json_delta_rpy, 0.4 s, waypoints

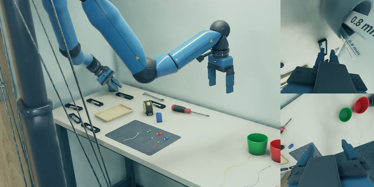R 541 -309 1061, 0 0 -100, 0 -100 0, 94. L 448 472 848, 54 -37 -76, 83 9 55, 21. Base. Camera -414 -1485 1654, 42 83 -37, 87 -48 -9

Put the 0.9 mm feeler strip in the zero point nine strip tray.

{"right": {"position": {"x": -0.3, "y": -0.3, "z": 0.1}}, "left": {"position": {"x": 2.1, "y": 10.3, "z": 62.8}, "rotation": {"roll": 19.0, "pitch": 12.7, "yaw": 7.4}}, "base": {"forward": 0.1, "left": 0.0, "turn_left": 0.0}}
